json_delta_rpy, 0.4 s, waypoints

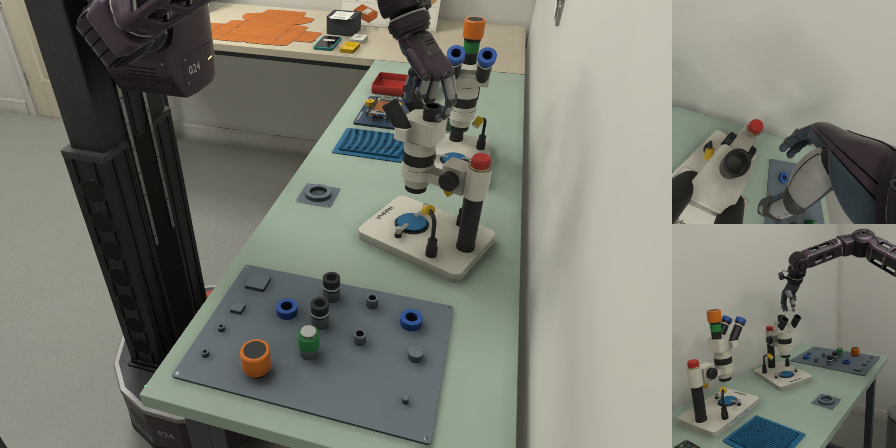R 580 -86 297, -12 5 -99, 87 -48 -13, 59, tips 12 3 104, 20 74 105, 5 75 105, -8 34 56, -18 32 50. Base. Camera 673 -917 651, -23 78 -59, 96 29 0

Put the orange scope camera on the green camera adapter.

{"arm": {"position": {"x": -43.9, "y": -133.4, "z": -61.0}, "rotation": {"roll": -1.1, "pitch": -2.3, "yaw": -14.4}, "grip": 0.74, "thumb": {"thumb_x": 0.1, "thumb_y": 0.1, "thumb_z": 0.0}, "index": {"index_x": -0.1, "index_y": 0.6, "index_z": -0.3}, "middle": {"middle_x": -0.1, "middle_y": 0.4, "middle_z": -0.1}, "ring": {"ring_x": 0.0, "ring_y": 0.0, "ring_z": 0.1}, "little": {"little_x": 0.6, "little_y": 0.0, "little_z": 0.0}}, "base": {"forward": 0.1, "left": 0.0, "turn_left": 0.0}}
